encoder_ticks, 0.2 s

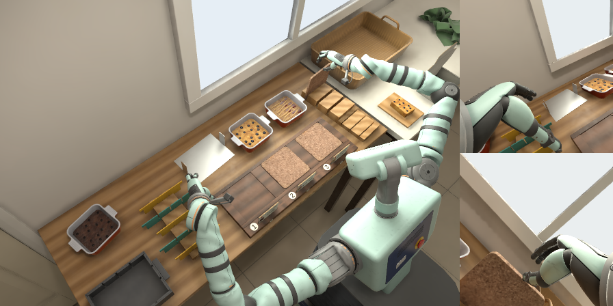R joints 135 94 -104 100 -126 43 -139, 691 -341 177, 50 3 -87, 86 4 50, 27, tips 12 20 105, 18 59 106, 3 60 105. L joints 31 99 30 94 136 -89 54, 531 391 233, 16 -45 -88, -98 0 -17, 81, tips 13 10 103, 18 -89 104, 3 -89 105. Torso joints 88. Base. Camera 97 646 1217, 41 -34 -85, -64 -77 0
3590,3119,870,3190,618,2537,461,27,12,20,105,18,59,106,3,60,105,2404,3179,2388,3121,3593,1038,2664,81,13,10,103,18,-89,104,3,-89,105,88,0,0,2048

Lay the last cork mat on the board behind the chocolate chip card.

3562,3126,869,3205,591,2511,495,22,13,24,104,18,56,105,3,58,105,2404,3179,2388,3121,3593,1038,2664,81,13,10,103,18,-89,104,3,-89,105,88,0,0,2048
